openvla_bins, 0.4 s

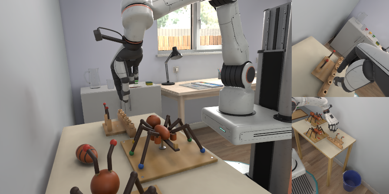R -84 -3 661, 6 97 22, -42 -17 89, 5, tips 21 47 177, 22 86 178, 9 62 105, -14 57 94, -30 56 85. Base. Camera 992, -5 -98 -21

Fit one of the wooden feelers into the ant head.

115 127 139 124 74 115 9 128 128 128 128 128 128 128 128 128 128 128 128 128 128 128 128 128 128
